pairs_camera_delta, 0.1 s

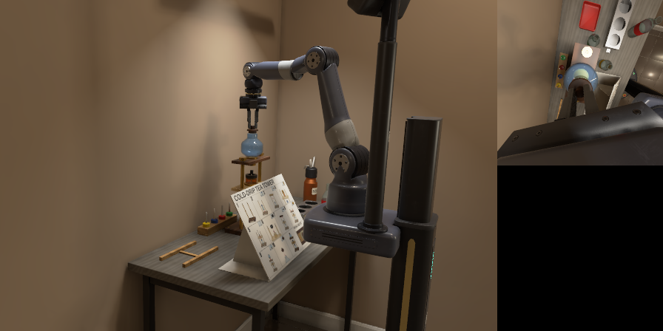R 17 -168 1811, -2 96 27, 100 1 2, 16. Base. Camera 614, 3 -98 -18

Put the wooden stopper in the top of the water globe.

position x=+0 y=+8 z=+1 rotation rx=+0.4 ry=+0.0 rz=+0.2 grip=-9 | base forward=+0 left=+0 turn_left=+0.0
